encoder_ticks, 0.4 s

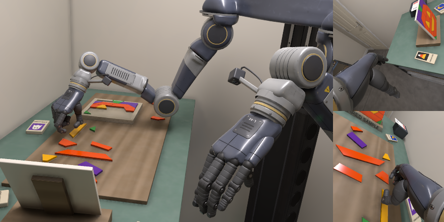R joints 44 34 -13 79 37 -88 -48, 522 -392 44, -1 1 -100, 92 40 -1, 22, tips 17 21 107, 17 73 108, 6 44 74, -10 41 66, -22 40 59. L joints 52 55 -49 105 40 -98 20, 517 278 198, 0 0 -100, -100 0 0, 96, tips 15 12 123, 21 -106 124, 4 -106 125, -13 -107 122, -28 -104 102. Torso joints 621. Base. Camera 911 596 517, -58 -73 -35, -80 60 7
2548,2438,1897,2942,2468,1042,1504,22,17,21,107,17,73,108,6,44,74,-10,41,66,-22,40,59,2636,2673,1487,3245,2507,938,2276,96,15,12,123,21,-106,124,4,-106,125,-13,-107,122,-28,-104,102,621,0,0,2048

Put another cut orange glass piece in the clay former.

2507,2431,1886,2928,2439,1101,1553,22,17,21,107,17,73,108,7,43,74,-10,41,66,-21,39,60,2636,2673,1488,3246,2507,938,2276,96,15,12,123,21,-106,124,4,-106,125,-13,-107,122,-28,-104,102,621,0,0,2048
